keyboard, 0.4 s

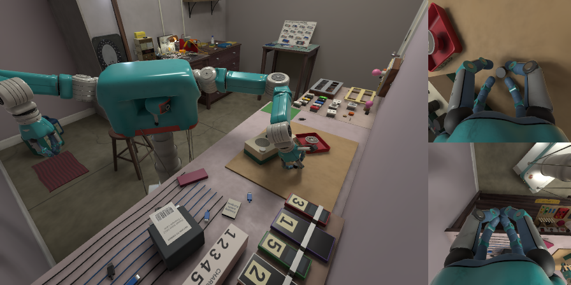R -561 421 520, 1 100 0, 99 -1 16, 5, tips 0 -9 124, 9 0 124, 0 9 123, -9 0 123. L 322 567 600, 51 84 18, 35 -1 -94, 29, tips 0 22 123, 24 0 123, 0 -21 123, -23 0 122. Base. Camera 598, -1 60 80, 100 2 0

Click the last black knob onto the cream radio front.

R> x1 L> a3 r2 s1 z2 ring -2 0 1
